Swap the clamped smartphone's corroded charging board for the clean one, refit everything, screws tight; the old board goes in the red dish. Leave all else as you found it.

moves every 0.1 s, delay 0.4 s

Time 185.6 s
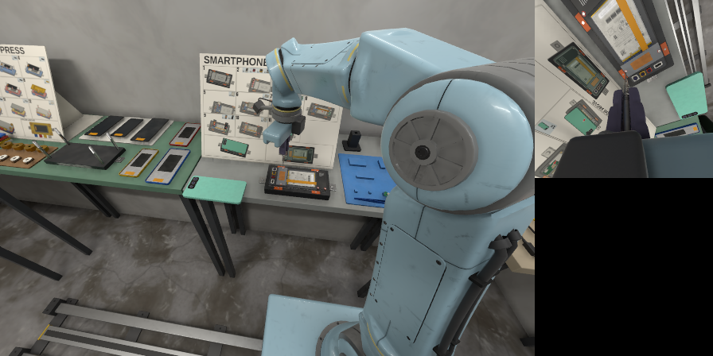C545 R513584359501600500448500415007e540522283 E508546

R498505500499451500500
R498505500499449500500
R499505499499448500500
R499505499499449500500
R498505499499448499500
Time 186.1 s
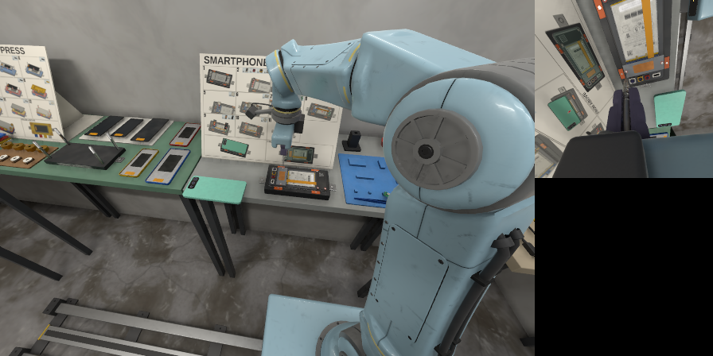C545 R512585359500600501489501401007e541522283 E508546

R499505499499449499500
R499505498500448500500
R500505498500448500500
R500505499499450499500
R500505499499451499500
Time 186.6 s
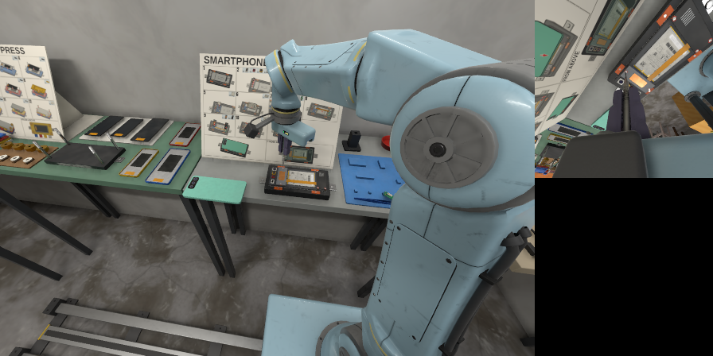C545 R511585358500600501581500441007e543522284 E508546

R501505499499451500500
R501505498500451500500
R501505498500450500500
R502505499499450500500
R502505500498451500500
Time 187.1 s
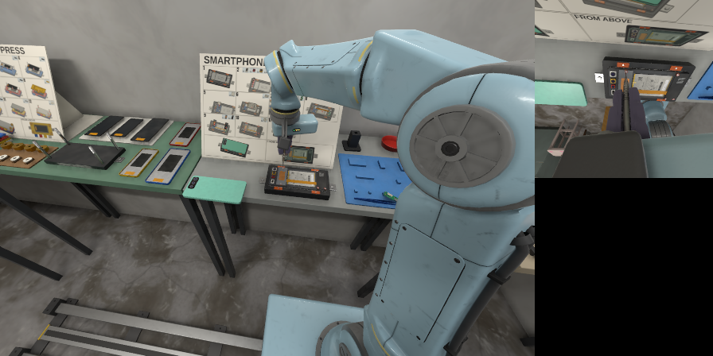C545 R511585358500600501597500523007e544522284 E508546

R502505500499451500500
R502505500500451500500
R502505500500450500500
R502505501499450500500
R502505501499449500500
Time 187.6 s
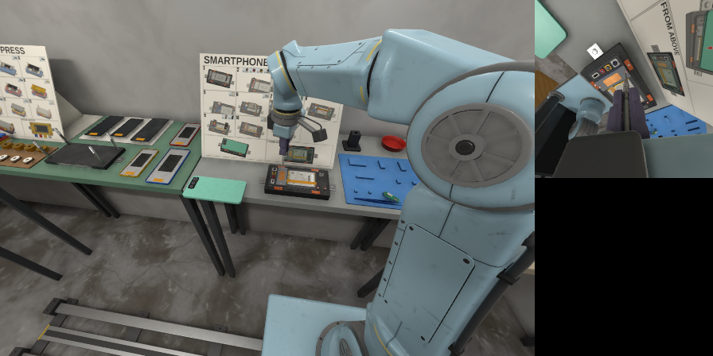C545 R512585357499600500540500592007e546522284 E508546

R502505502499449500500
R502503501500455500500
R501498501500474500500
R501494500
R500495500
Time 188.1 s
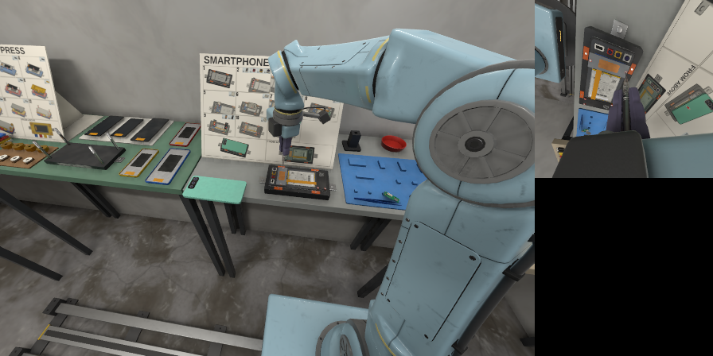C545 R513585357499600500450500587007e548522285 E508546

hold
hold
hold
R499501500500521500500
R499503499500541500500
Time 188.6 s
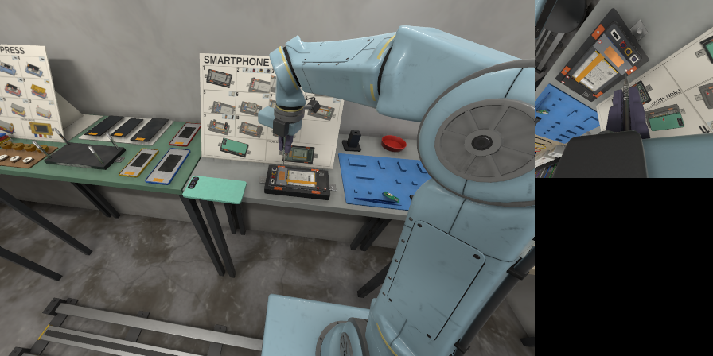C545 R513583357499600500419499559007e549522285 E508546

R498503499500547499500
R498501499500548499500
R499500500500548500500
R499500499501549500500
R498500499501549500500
